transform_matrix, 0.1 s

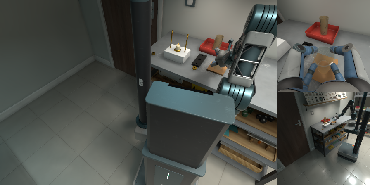R 545 -156 948, 84 7 -53, -31 -74 -60, 66, tips 0 -38 157, 38 0 157, 0 47 158, -48 0 157. Base. Camera -452 12 1564, 63 28 -73, 36 -93 -5
matrix: 0.435 -0.312 0.845 0.545 -0.672 -0.737 0.074 -0.156 0.600 -0.600 -0.530 0.948; gripper: 0.066; thumb: 0.000 -0.038 0.157; index: 0.038 0.000 0.157; middle: 0.000 0.047 0.158; ring: -0.048 0.000 0.157
base: 0.000 0.000 0.000

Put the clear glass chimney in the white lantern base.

matrix: 0.438 -0.309 0.844 0.546 -0.670 -0.738 0.077 -0.153 0.599 -0.600 -0.530 0.962; gripper: 0.051; thumb: 0.000 -0.033 0.156; index: 0.032 0.001 0.155; middle: 0.000 0.033 0.155; ring: -0.036 0.000 0.155
